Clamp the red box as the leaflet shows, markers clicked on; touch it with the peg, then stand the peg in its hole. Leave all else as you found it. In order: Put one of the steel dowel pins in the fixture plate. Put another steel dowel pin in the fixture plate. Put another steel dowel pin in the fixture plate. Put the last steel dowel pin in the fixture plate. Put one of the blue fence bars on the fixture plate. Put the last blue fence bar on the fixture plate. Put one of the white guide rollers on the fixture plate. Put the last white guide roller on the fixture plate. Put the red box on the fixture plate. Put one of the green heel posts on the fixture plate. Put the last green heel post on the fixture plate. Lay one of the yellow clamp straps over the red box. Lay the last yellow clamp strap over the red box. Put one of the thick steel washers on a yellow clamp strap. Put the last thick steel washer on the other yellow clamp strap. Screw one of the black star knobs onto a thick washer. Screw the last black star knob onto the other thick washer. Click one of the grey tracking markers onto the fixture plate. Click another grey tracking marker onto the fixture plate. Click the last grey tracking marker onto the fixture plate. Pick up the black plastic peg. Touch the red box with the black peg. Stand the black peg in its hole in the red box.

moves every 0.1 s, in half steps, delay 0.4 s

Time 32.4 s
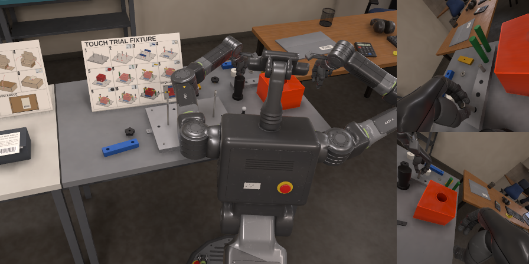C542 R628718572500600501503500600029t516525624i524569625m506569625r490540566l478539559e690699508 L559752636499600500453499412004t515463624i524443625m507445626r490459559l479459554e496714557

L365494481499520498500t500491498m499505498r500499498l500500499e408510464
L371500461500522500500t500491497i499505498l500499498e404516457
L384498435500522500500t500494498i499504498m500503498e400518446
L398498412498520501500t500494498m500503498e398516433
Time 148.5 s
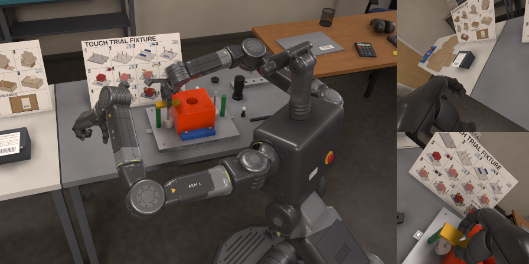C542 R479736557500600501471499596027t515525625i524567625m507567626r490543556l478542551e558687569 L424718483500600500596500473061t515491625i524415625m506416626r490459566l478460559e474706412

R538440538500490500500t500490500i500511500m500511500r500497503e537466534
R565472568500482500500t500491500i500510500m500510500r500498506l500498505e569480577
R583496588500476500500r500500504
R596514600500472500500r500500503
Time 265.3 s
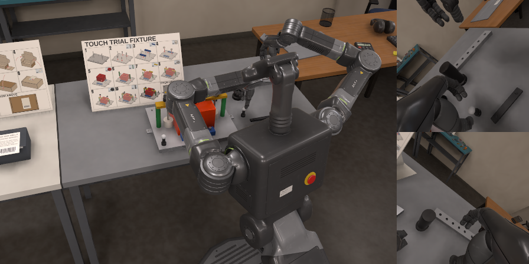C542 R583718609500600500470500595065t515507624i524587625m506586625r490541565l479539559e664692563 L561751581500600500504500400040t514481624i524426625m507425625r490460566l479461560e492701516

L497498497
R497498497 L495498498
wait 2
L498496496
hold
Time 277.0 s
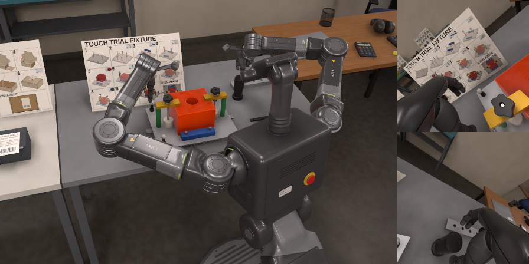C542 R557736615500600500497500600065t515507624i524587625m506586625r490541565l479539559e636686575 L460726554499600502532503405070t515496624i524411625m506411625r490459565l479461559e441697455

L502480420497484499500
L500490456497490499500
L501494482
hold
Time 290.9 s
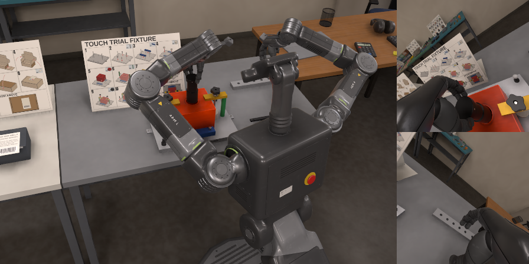C542 R583718609500600499470501595064t515507624i524586625m507587625r490540566l479539559e662696565 L504710565498600498553499415043t515483624i524426625m505424625r490457555l478458551e465671485

L499508498t503465489m500517494
L498512496
L498510496t503466490
L498508496t502469491i498515497m500516495
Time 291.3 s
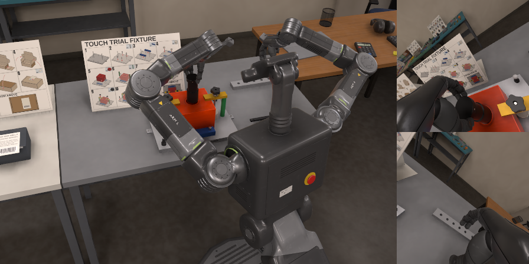C542 R583718609500600499470501595064t515507624i524586625m507587625r490540566l479539559e662696565 L504710565497600498553500415043t515483624i524426625m505424625r490457555l478458551e466671486

L499512498t503466490i498516497m500517495e500500500
L499498498e500500500
hold
hold
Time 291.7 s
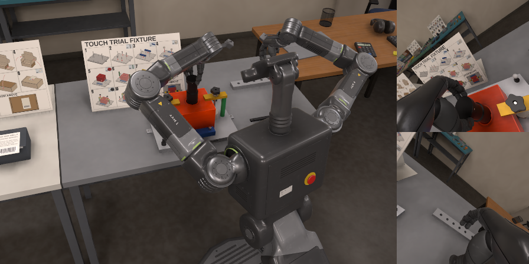C542 R583718608500600499470500595064t515507624i524586625m507587625r490540566l479539559e662696565 L504712565497600498553500415043t515483624i524426625m506424625r490457555l478458551e465672486

hold
hold
hold
Lt503468491m500516495
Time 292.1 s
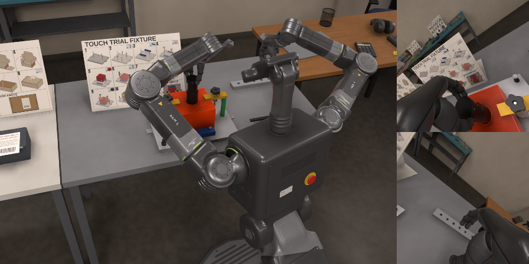C542 R583718609500600499470501595064t515507624i524586625m507587625r490540566l479539559e662696565 L504712565497600498553500415043t515482624i524426625m506424625r490457555l478458551e465672486

Lt502474493i499513497m500513496
L500500500t503470492i498514497m500515496
L498500501t503467491i498516496m500516495
L497498499t503465490i498517496m500517495
L497500497
L496500495
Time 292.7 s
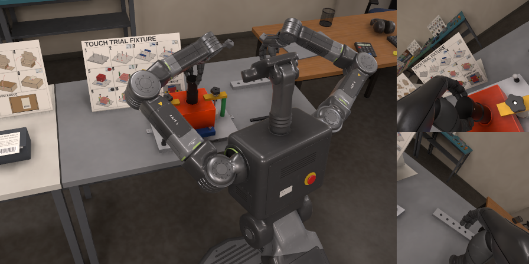C542 R583718608500600499470501595064t515507624i524586625m507587625r490540566l479539559e662696565 L504712565497600498553500415043t515483624i524426625m506424625r490457555l478458551e466672486

L498500495t503469491i498515496m500515495
L499500494t504466490i497516496m500517495
hold
L502498495
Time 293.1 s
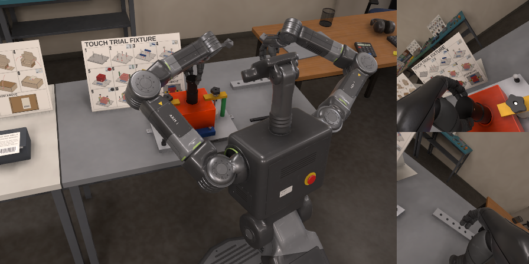C542 R583718608500600499470501595064t515507624i524586625m507587625r490540566l479539559e662696565 L504712565497600498553500415043t514483624i525426625m506424625r490457555l478458551e465672486

hold
L503498497t503468491i498515496m500516495
L504500498t502475495i499511498m500512497
hold
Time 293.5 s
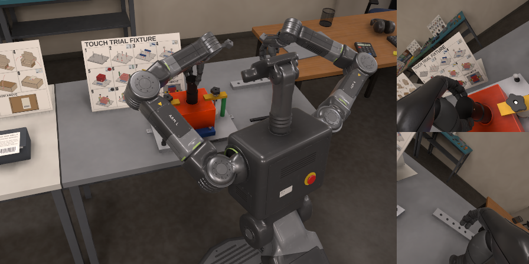C542 R583718609500600499470501595064t515507624i524586625m507587625r490540566l479539559e662696565 L504712565497600498553500415043t515483624i524426625m506424625r490457555l478458551e465672486

L502500499t502474494i498512498
L500500500t502470492i498514497m500514496
L498500501t503467490i498516496m500516495
Lt503466490i498517496m500517495
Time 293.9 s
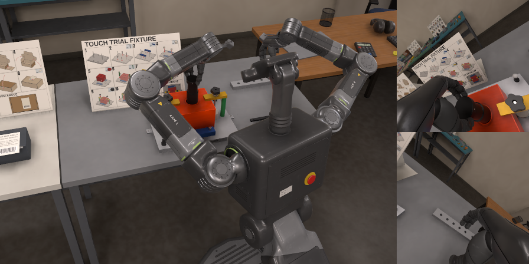C542 R583718608500600499470501595064t515507624i524586625m507587625r490540566l479539559e662696565 L504712565497600498553500415043t515483624i524426625m506424625r490457555l478458551e465672486

L497500499
L496500500
hold
hold
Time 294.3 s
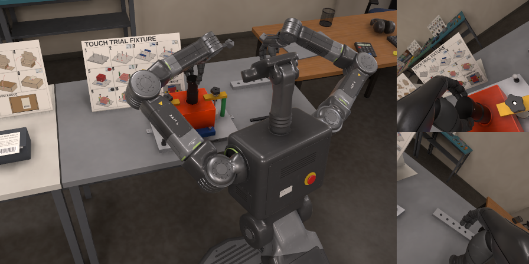C542 R583718608500600499470501595064t515507624i524586625m507587625r490540566l479539559e662696565 L504712565497600498553500415043t515482624i524426625m506424625r490457555l478458551e466672486

hold
L499490498
L499482498
L499482498t503469491i498515496m500515495
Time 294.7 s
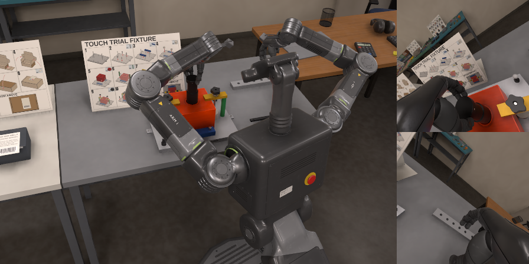C542 R583718608500600499470501595064t515507624i524586625m507587625r490540566l479539559e662696565 L504712565497600498553499415043t515482624i524426625m506424625r490457555l478458551e466672486

L500490496t502476495i498512498m500512497
hold
hold
Lt502475494
L498498496
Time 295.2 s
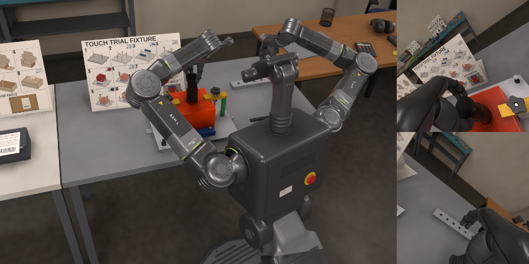C542 R583718609500600499470501595064t515507624i524586625m507587625r490540566l479539559e662696565 L504710566497600498553500415043t515482624i525426625m506424625r490457555l478458551e466671486

L499498494498500501500
L499500492t502474493i498513497m500513496
Lt502470492i498515496m500515495
L498502496t503467491i498516496m500516495
L499506498t503466490i498517496m500517495
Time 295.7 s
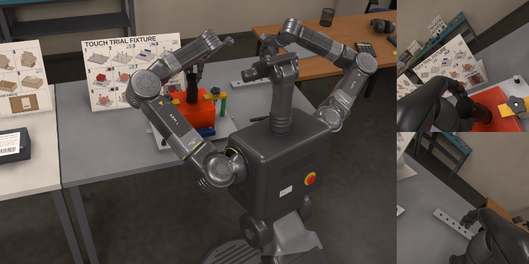C542 R583718609500600499470501595064t515507624i524586625m507587625r490540566l479539559e662696565 L504710565497600498553500415043t515483624i524426625m506424625r490457555l478458551e466671486

L499510498
L500510496t502473493i498513497m500513496
L500510496t502475495i498511498m500512497
L500510496
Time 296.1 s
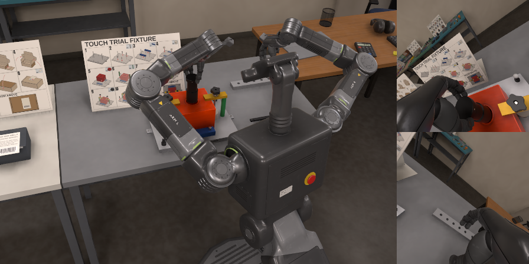C542 R583718608500600499470501595064t515507624i524586625m507587625r490540566l479539559e662696565 L504710565497600497553499415043t515483624i524426625m506424625r490457555l478458551e466671486

L499506498t502475494
hold
hold
Li498513497m500513496
